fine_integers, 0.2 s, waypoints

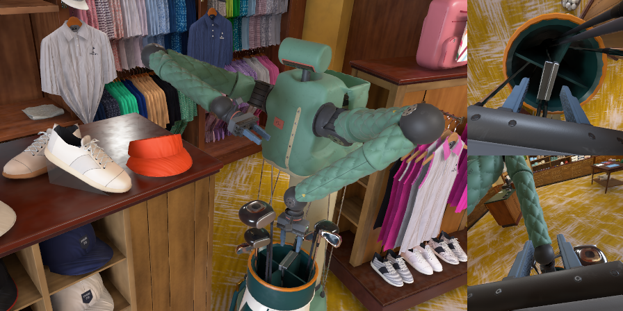R 520 197 1404, -10 95 -28, 99 10 0, 40. L 469 345 999, 1 4 -100, 26 -96 -4, 54. Camera 1481 1075 1996, -61 -65 -46, -74 67 5
51982,19728,140351,-13293,-14729,-9950,4023,46891,34488,99866,-30730,-4075,-315,5355

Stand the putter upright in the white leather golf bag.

51995,19740,140343,-13303,-14731,-9947,4023,46917,34557,105330,-30708,-4083,-262,5355
